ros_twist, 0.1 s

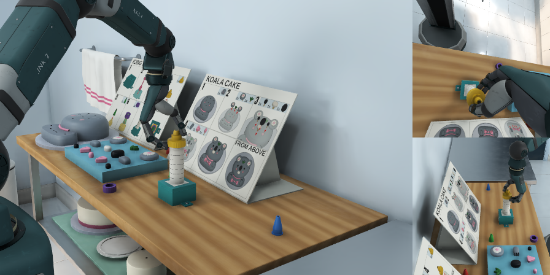R 600 236 961, 44 -41 -80, -58 54 -60, 39, tips 15 19 124, 21 73 125, 4 72 125. Base. Camera -116 -687 1285, 64 72 -27, 75 -66 1

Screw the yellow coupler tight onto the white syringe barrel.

twist: {linear: {x: 0.021, y: 0.011, z: -0.001}, angular: {x: 0.00, y: 0.01, z: -2.11}}
gripper: {position: 0.024}
thumb: {thumb_x: 0.000, thumb_y: 0.000, thumb_z: 0.000}
index: {index_x: 0.000, index_y: 0.000, index_z: 0.000}
middle: {middle_x: 0.000, middle_y: 0.000, middle_z: 0.000}
cmd_vel: {linear: {x: 0.000, y: 0.000}, angular: {z: 0.00}}
